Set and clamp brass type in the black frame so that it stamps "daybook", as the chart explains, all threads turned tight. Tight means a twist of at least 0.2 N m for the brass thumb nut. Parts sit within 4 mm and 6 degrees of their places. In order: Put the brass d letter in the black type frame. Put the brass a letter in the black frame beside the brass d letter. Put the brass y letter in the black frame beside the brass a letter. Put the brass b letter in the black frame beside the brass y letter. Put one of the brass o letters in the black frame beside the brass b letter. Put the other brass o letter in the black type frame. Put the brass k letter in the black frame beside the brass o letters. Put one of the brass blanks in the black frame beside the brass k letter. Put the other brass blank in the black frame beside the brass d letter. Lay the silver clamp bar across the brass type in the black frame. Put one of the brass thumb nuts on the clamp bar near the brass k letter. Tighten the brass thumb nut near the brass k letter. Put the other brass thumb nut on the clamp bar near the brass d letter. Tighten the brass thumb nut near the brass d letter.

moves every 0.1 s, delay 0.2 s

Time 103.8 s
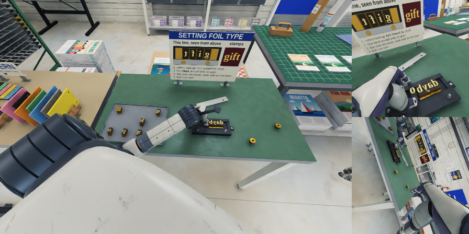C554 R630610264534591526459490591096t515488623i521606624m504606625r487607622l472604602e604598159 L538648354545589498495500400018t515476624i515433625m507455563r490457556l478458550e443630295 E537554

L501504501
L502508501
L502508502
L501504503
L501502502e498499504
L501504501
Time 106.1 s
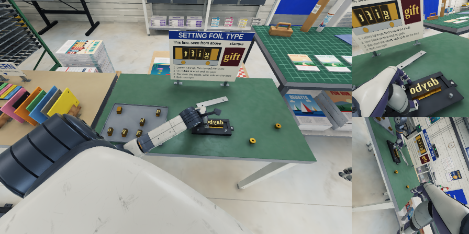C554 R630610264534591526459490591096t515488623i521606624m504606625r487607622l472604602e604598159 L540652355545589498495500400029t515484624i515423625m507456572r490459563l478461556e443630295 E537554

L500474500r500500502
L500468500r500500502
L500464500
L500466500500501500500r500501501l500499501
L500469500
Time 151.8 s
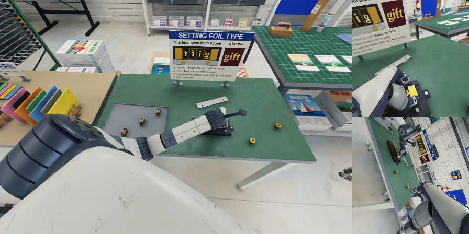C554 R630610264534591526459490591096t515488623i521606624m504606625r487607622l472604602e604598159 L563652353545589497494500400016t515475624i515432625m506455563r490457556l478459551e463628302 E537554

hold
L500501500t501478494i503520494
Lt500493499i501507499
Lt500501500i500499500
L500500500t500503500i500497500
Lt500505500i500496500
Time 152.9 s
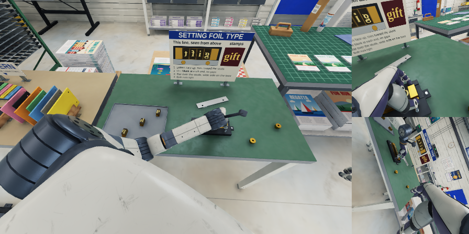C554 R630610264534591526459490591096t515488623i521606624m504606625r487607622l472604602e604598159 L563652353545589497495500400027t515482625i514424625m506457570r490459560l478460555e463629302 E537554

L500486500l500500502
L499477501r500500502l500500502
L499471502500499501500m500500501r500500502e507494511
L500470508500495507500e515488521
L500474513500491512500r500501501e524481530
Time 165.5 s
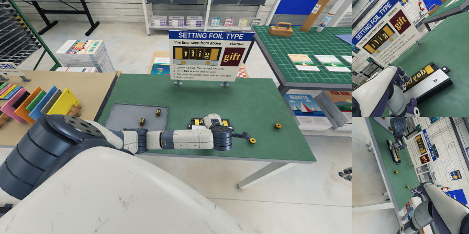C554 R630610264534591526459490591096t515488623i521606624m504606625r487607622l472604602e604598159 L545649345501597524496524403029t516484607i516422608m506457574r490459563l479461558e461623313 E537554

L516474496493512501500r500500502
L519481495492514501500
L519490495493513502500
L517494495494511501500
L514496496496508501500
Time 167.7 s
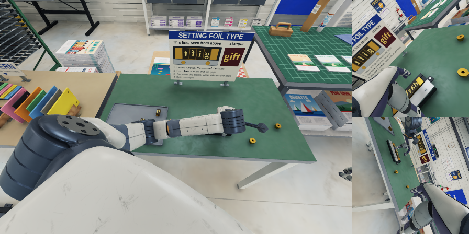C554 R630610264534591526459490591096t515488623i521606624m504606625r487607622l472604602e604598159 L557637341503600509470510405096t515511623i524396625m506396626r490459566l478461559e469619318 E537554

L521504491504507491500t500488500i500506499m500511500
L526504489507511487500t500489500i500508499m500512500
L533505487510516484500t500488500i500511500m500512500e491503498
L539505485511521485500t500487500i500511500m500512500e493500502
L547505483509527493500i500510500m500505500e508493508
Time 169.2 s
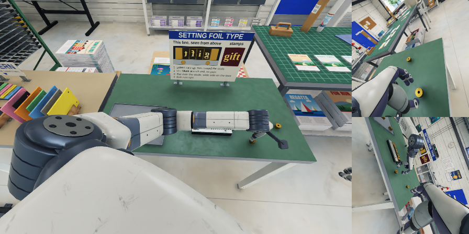C554 R630610264534591525459490591096t515488623i521606624m504606625r487607622l472604602e604598159 L593647329500600501415501447043t515482624i524424625m506424625r490459566l478461559e490607324 E537554

hold
L500501500
hold
hold
hold
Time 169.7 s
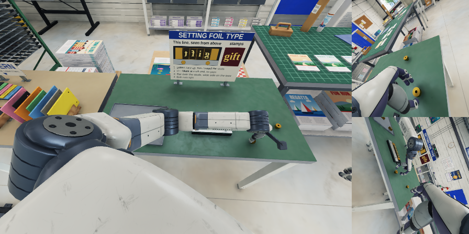C554 R630610264534591526459490591096t515488623i521606624m504606625r487607622l472604602e604598159 L593650329500600500415500448043t515482624i524424625m506424625r490459566l478461559e490607323 E537554

L500507500500499500500
L500513500
L500517500
L500513500
L500510500
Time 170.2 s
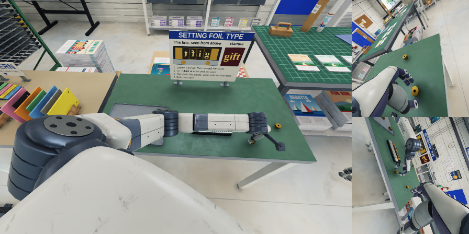C554 R630610264534591526459490591096t515488623i521606624m504606625r487607622l472604602e604598159 L593654329500600500415500447043t515482624i524424625m506424625r490459566l478461559e489609322 E537554

L500505500
hold
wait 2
Lt500495500i500504500m500505500
hold
Li500504500m500505500
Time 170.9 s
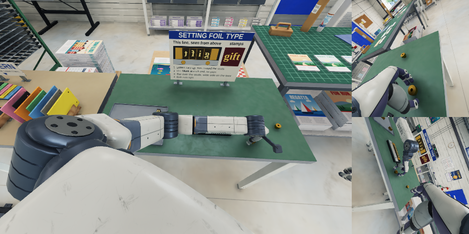C554 R630610264534591526459490591096t515488623i521606624m504606625r487607622l472604602e604598159 L593656329500600500415500447039t515480624i524426625m506426625r490459566l478461559e489609321 E537554

Lt500496500i500504500m500505500
Lt500496500i500504500m500505500
Lt500496500i500504500m500505500
Lt500496500i500504500m500505500
Lt500496500i500504500m500505500
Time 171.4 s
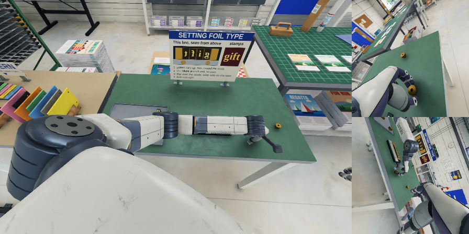C554 R630610264534591526459490591096t515488623i521606624m504606625r487607622l472604602e604598159 L593656329500600500415500447027t515475624i524432625m506433625r490459566l478461559e489609321 E537554

Lt500496500i500504500m500505500
Lt499500500i500504500m500500499
Lt500496499i500501500m500503499
Lt501488497i499504499m500506498r500500498l501499499
Lt502480494i499507498m500510497r500500497l501499497
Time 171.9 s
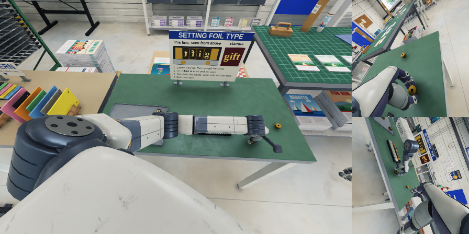C554 R630610264534591526459490591096t515488623i521606624m504606625r487607622l472604602e604598159 L593656329500600500415500447022t515474625i524436626m506436625r490459566l478461559e489609321 E537554

Lt501484496i499506498m500508497
L500496500t501484496i499507498m500508497r500500497
L500489500t501485496r500500497l500500498
L496479501l500500498e497493509
L490471502501498499500r500500497l500500498e492493512
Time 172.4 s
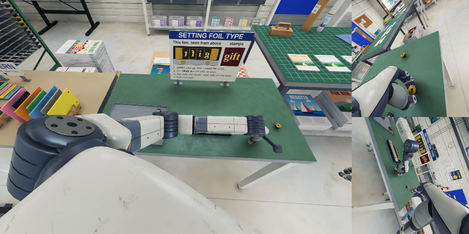C554 R630610264534591526459490591096t515488623i521606624m504606625r487607622l472604602e604598159 L593654329500600500415500447019t515471624i524436625m507437626r490459562l479460556e489609322 E537554

L478470504503494495500t501484495i499508497m499509496l500499498
L462474507506487488500t502482494i498509497m499510495r500499497l500499498
L445480510508480482500t502479493i498510497m499511495l500499498
L433485512508475480500t502478493r500499498l500499498
L428489513504472482500e430520486
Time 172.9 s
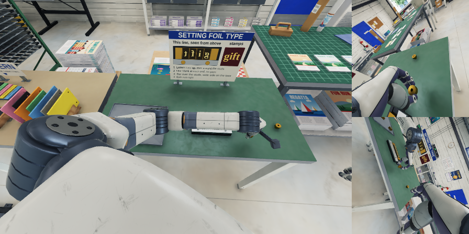C554 R630610264534591526459490591096t515488623i521606624m504606625r487607622l472604602e603598159 L580642332513599508426515435019t516471624i524437625m506438625r490459558l478459552e474612325 E537554

L428493514500471486500r499499499e437514485
L432496515495471492500e450508486
L435498516491471499500e464505488
L443500515488473505500e480502493
L452502512487475510500e495501497
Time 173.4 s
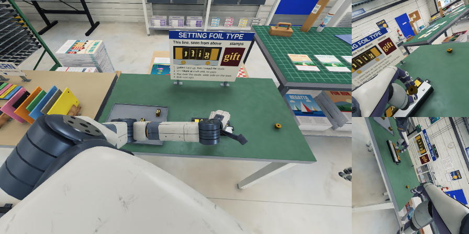C554 R630610264534591526459490591096t515488623i521606624m504606625r487607622l472604602e604598159 L545638340525596516472523407019t516471624i524436625m506438625r490458556l478458551e446618319 E537554

L464505510487479512500
L474507508488482513500
L482511506491486512500
L488514503493490510500
L493515502496494507500
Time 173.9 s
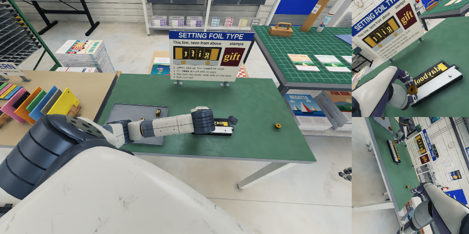C554 R630610264534591526459490591096t515488623i521606624m504606625r487607622l472604602e604598159 L530640343506600504498504400019t516471624i524436625m506438625r490458556l478458551e446619318 E537554

L497512501
L499509500
hold
L500502500
hold
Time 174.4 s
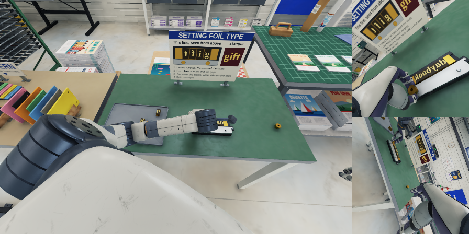C554 R630610264534591526459490591096t515488623i521606624m504606625r487607622l472604602e604598159 L527646343500600500503500400019t516471624i524436625m506438625r490458556l478458551e448620317 E537554

hold
L499503501499499500500
L499505501
L499506501
L500505500
L500504500
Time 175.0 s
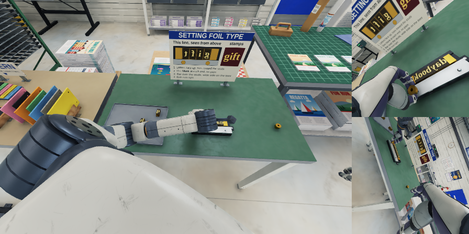C554 R630610264534591526459490591096t515488623i521606624m504606625r487607622l472604602e604598159 L527647344500600499504499400019t516471624i524436625m506438625r490458556l478458551e447621316 E537554

hold
L500501500
hold
hold
L500501499500508500500
L500500499500519500500
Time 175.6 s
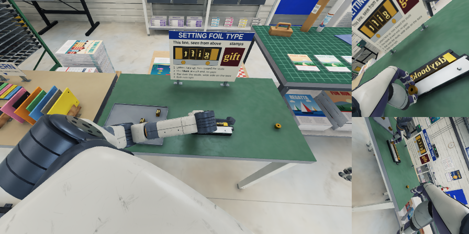C554 R630610264534591526459490591096t515488623i521606624m504606625r487607622l472604602e604598159 L527648344500600500504500400018t516471624i524436625m506438625r490458556l478458551e447621316 E537554

L500500499500535500500e464480517
L500501499500548500500
L500501499500557500500
L500500499499559499500
L499501499499558499500t501479493i498511496m500510497r500499499
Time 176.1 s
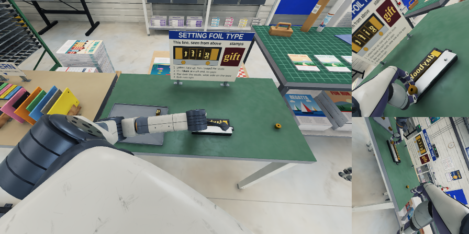C554 R630610264534591526459490591096t515488623i521606624m504606625r487607622l472604602e604598159 L527648344499600501446500416018t516470624i524436625m506438625r490458556l478458551e432610323 E537554

L499501499499556499500e477454526
L500501498499552499500e490453529
L499501499499547500500e501454530
L499501500499544500500e509464525
L499501500499543500500
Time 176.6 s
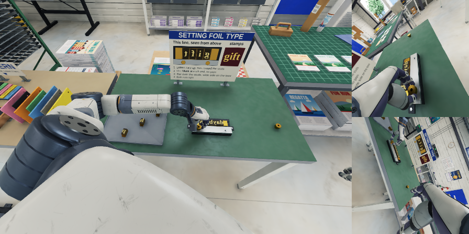C554 R630610264534591525459490591096t515488623i521606624m504606625r487607622l472604602e604598159 L527648344500600501401500490018t514470624i523436625m505437626r490457556l478458551e422589336 E537554

L499501500499544500500
L499501500499549500500
L499501500499554500500
L500501500499557500500
L500501500500558500500
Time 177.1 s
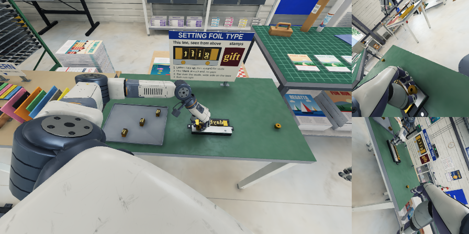C554 R630610264534591525459490591096t515488623i521606624m504606625r487607622l472604602e604598159 L527648344500600500422500563018t514470624i523436625m505437626r490457556l478458551e433585343 E537554

L500501500500559501500
L500501500500559501500e555493509
L500499500500550501500
L500497500500537500500
L500497500501521500500
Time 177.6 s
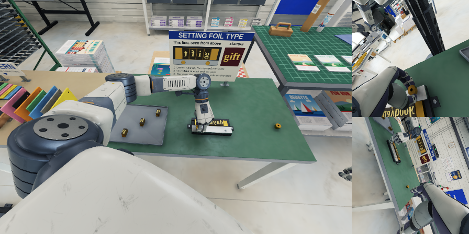C554 R630610264534591525459490591096t515488623i521606624m504606625r487607622l472604602e604598159 L527648344501600500498500600018t515470624i523436625m505438626r490457556l478458551e457585347 E537554

hold
L499498500501503501500
L499498500500500501500
hold
Lt501485496i499508498m500508497
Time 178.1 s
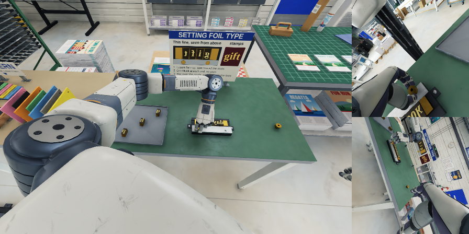C554 R630609264534591526459490591096t515488623i521606624m504606625r487607622l472604602e604598159 L528648344500600500525500597018t515470624i523436625m505437626r490457556l478458551e462584347 E537554

L499499500500498500500t500496499i500502499m500502499
L499500500500495500500t500501500i500499500m500499500
L500501501500489500500t500503500i500496500m500496500
L500502501501480500500t500504500i500495500m500495500e483499500
L499502500501465500500
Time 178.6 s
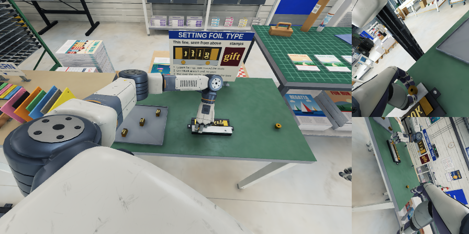C554 R630609264534591526459490591096t515488623i521606624m504606625r487607622l472604602e604598159 L527648344500600500520501598022t514472625i524435625m505436626r490457556l478458551e461585347 E537554

L499501500500451500500i500499500m500496500r500501502l500501501
L498500500500443499500m500498499r500502504l501502503
L499499500500441499500t501500500m501499499r500501503l501502505e445498492
L499499499500442499500r500501506
L500500499500443499500
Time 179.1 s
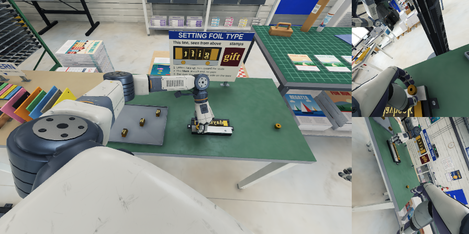C554 R630610264534591526459490591096t515488623i521606624m504606625r487607622l472604602e603598159 L527649344499600500453499588030t514476625i523431625m505430626r490459558l478460553e441585345 E537554

L500500499500447499500r500501505l500500502
L500499498500452499500l500500502
L501499498500455499500r500500502e479510486
L501500497500455499500l500500502e483529477
L501500499500453499500r500500501e489544469
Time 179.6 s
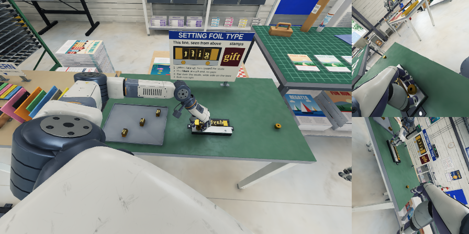C554 R630610264534591526459490591096t515488623i521606624m504606625r487607622l472604602e604598159 L527649344499600500402499519029t515476624i523431625m506431625r490460565l478461558e424584340 E537554

L500500500501449500500l501500501
L500500500501447500500l501500501
L501500500501444500500m500501500
L502500500501442500500
L502500500500441501500
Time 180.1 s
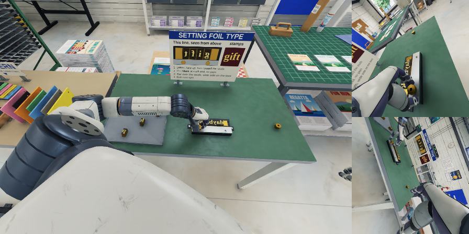C554 R630610264534591526459490591096t515488623i521606624m504606625r487607622l472604602e604598159 L527649344500600499419500442029t515476624i523431625m506431625r490460566l479461559e425603327 E537554

L501500499500443501500
L500500499500453501500
L501500498500467502500
L500501499500482502500
hold
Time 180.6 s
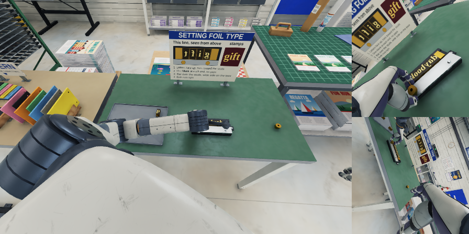C554 R630610264534591526459490591096t515488623i521606624m504606625r487607622l472604602e603598159 L527648344502600500493500400029t515476624i523432625m506431625r490460566l479461560e445620316 E537554

hold
hold
hold
Lt500495500i500504500m500505500
hold
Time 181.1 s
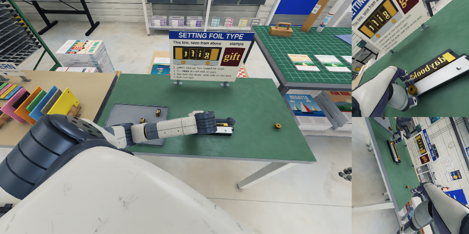C554 R630610264534591526459490591096t515488623i521606624m504606625r487607622l472604602e604598159 L527649343500600500504500400029t515476624i523432625m506431625r490460566l479461560e447621315 E537554

Lt500495500i500504500m500505500
Lt500495500i500499500m500499500
Lt500496499i500502500m500502499
Lt501488496i499506498m500506497r500500498l500500498
Lt502482494i499511497m499511496r500500497
Lt502481493i498511496m499512495l501500497
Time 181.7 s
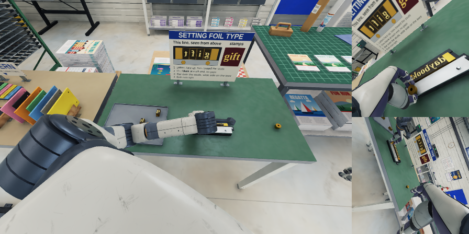C554 R630610264534591526459490591096t515488623i521606624m504606625r487607622l472604602e604598159 L527649343500600500504500400021t515470624i524434625m506434625r490460566l479461559e447621316 E537554

L500499500500504500500t502481493i498511497r500500497
L500499500500511500500m500511496r500500497l501499497
L500499500500524500500
L500499501500540500500r500500497l500500498e460476519
L500499500500552499500i499510497m500510496l500500498
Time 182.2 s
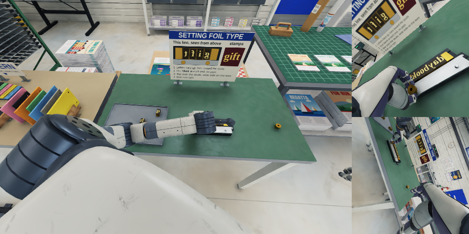C554 R630610264534591526459490591096t515488623i521606624m504606625r487607622l472604602e603598159 L527649343500600500489500401019t516469624i523435625m506436625r490460561l479460555e443619317 E537554

L500499500500557499500r500499497l500500498
L500500500499558499500
L500500500499558500500t500480493r500499498l500499498
L500499499499555499500e483454528
L500499499499550499500e495452531
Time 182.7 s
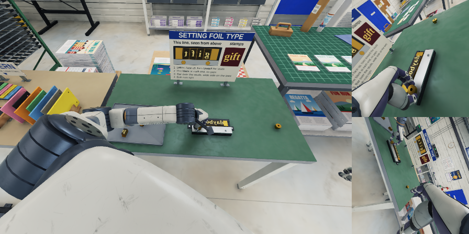C554 R630610264534591526459490591096t515488623i521606624m504606625r487607622l472604602e604598159 L527649344499600500419499441018t516470624i523435625m506437625r490459558l479460553e424601329 E537554

L500500500499545499500r500499499l500499499e504456529
L500500501499543500500
L500499500499544499500
L500499500499546499500r499499499
L500500500500550499500
